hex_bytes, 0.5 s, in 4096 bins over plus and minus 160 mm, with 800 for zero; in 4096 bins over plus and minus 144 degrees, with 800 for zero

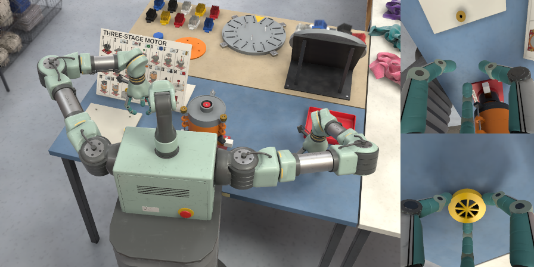R 433 1396 1131, 0 100 0, 100 0 7, 52, tips 0 -35 145, 29 18 145, -29 18 145. L -234 1237 1271, 0 100 0, 4 0 100, 42, tips 0 29 146, 25 -14 146, -25 -14 146. Base. Camera 2211, 0 74 68, 100 0 0

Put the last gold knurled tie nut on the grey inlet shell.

800800800800800800BBE800800800800800800800800800A6A941A517FB801563B38800800800800800800800800800800800800
